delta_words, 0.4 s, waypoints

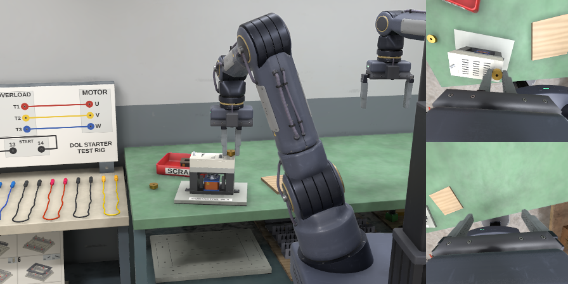R 487 339 1523, 0 100 0, 100 0 3, 110. L 50 447 1419, 0 100 0, 100 0 1, 22. Base. Camera 577, 0 29 96, 100 0 0

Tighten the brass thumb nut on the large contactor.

R right 0 tipaway 0 L right 1 away 1 cw 52 close 22 B500500500
